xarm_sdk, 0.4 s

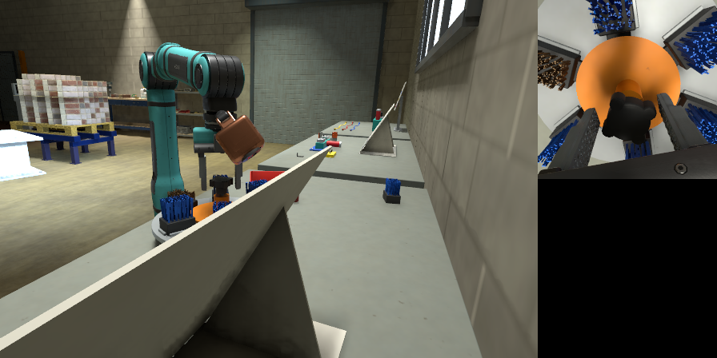R 395 -367 130, 0 0 -100, 90 44 0, 62. Camera 642 -1020 331, -20 94 -26, 98 22 2
arm.set_servo_cartesian([394.5, -367.1, 129.8, -179.9, -0.2, 115.9])
arm.set_gripper_position(481)

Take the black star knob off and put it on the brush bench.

arm.set_servo_cartesian([394.7, -367.2, 129.7, -179.9, -0.1, 87.4])
